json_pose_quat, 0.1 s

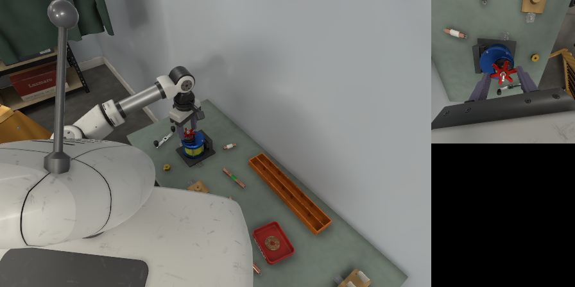R 700 1 136, 0 1 -100, -86 51 0, 57. Camera 28 -186 826, 67 8 -74, 11 -99 -1
{"arm": {"position": [0.700, 0.001, 0.136], "rotation": [0.003, -0.497, 0.868, 0.003], "gripper": 0.057}}

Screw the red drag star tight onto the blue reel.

{"arm": {"position": [0.699, 0.000, 0.136], "rotation": [0.003, -0.280, 0.960, 0.002], "gripper": 0.044}}
